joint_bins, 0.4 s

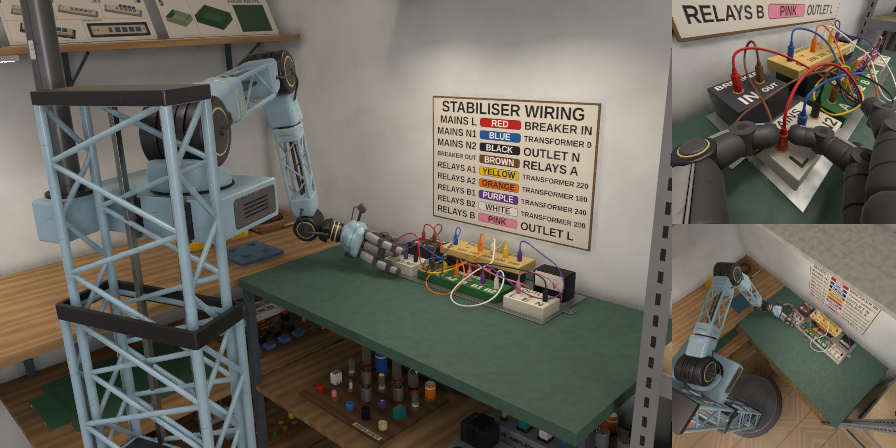R joints -14 76 -5 94 88 -68 80, 754 -150 897, 30 -91 -28, -95 -32 0, 7, tips 0 -17 157, 30 94 176, 0 14 160, -30 94 176. Torso joints 706. Camera -857 -792 1505, 85 45 -29, 45 -89 -5

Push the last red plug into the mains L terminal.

126 126 130 129 131 126 127 23 128 124 128 128 128 128 128 133 128 128 128 128 128
